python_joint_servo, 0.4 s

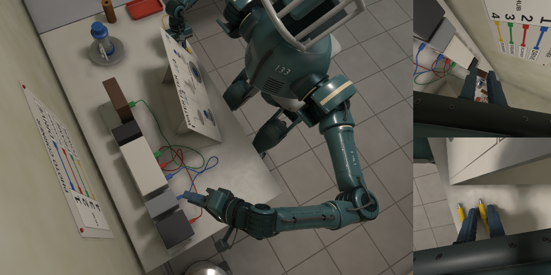R joints 109 129 -129 132 -101 76 105, 183 -396 23, 4 25 -97, 99 -14 0, 20. L joints 98 59 -80 90 122 -57 -127, 567 206 352, 43 -72 -55, 21 -52 83, 19. Torso joints 348. Base. Camera 643 289 1134, -26 -23 -94, -80 59 7
right.servo_j([1.902, 2.250, -2.258, 2.311, -1.764, 1.333, 1.834])
right.gripper.move(0.020)
left.servo_j([1.703, 1.038, -1.393, 1.566, 2.125, -0.994, -2.219])
left.gripper.move(0.019)
torso.move(0.348)
base.move(0.000, 0.000, 0.000)

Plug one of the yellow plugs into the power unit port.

right.servo_j([1.903, 2.245, -2.276, 2.301, -1.774, 1.316, 1.832])
